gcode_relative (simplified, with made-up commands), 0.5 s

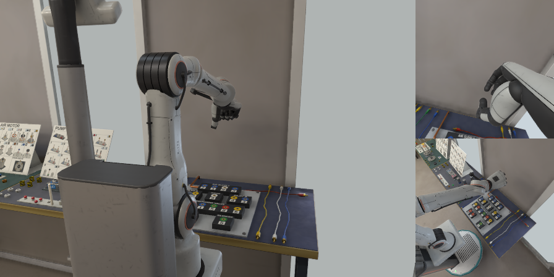R 684 38 1192, 39 29 -87, 92 -15 36, 11, tips 24 44 155, 25 90 157, 9 62 106, -14 57 94, -30 56 85. Base. Camera -601 -310 1477, 92 28 -26, 29 -96 -2

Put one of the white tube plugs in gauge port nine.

G91 G1 X45.4 Y-73.5 Z12.7 A4.5 B-5.9 C-13.0 S11.0
